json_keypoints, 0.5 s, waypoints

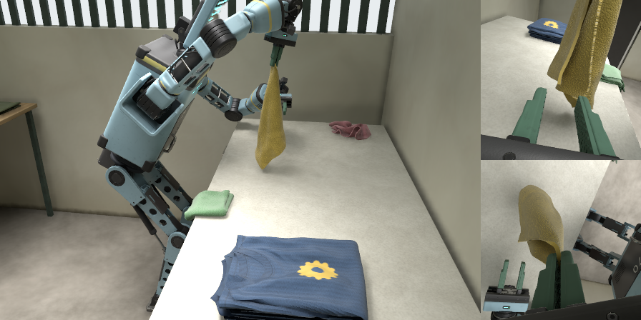R 487 -95 1235, -22 -7 -97, -81 -54 22, 3. L 511 55 1001, 6 -97 -22, -100 -6 -1, 32. Base. Camera 554 -1647 1540, -11 90 -41, 99 12 0
{"right": {"points": [512.9, -87.1, 1352.4, 496.3, -89.0, 1233.0, 477.8, -101.4, 1238.0]}, "left": {"points": [503.6, 171.8, 1027.9, 485.0, 53.5, 1000.8, 537.2, 56.7, 1001.3]}, "base": [0.0, 0.0, 0.000]}

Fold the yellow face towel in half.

{"right": {"points": [513.0, -87.1, 1352.7, 495.3, -89.6, 1233.6, 478.8, -100.6, 1238.0]}, "left": {"points": [514.6, 151.7, 1030.0, 493.0, 34.2, 1001.5, 545.3, 36.1, 1002.1]}, "base": [-0.1, -0.2, 0.000]}
